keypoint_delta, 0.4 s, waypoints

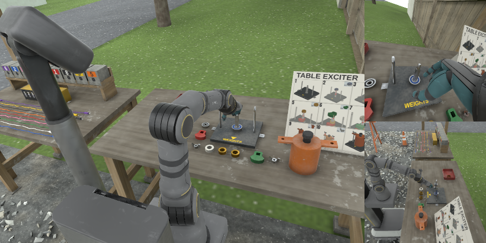R 125 576 892, -22 89 40, 88 0 48, 29, tips 13 11 105, 13 67 105, 6 37 62. Base. Camera 1532, -7 54 84, 99 13 0

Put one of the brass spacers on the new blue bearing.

R455575435495501496503501501t500498500i500502500m500500500 B500500500
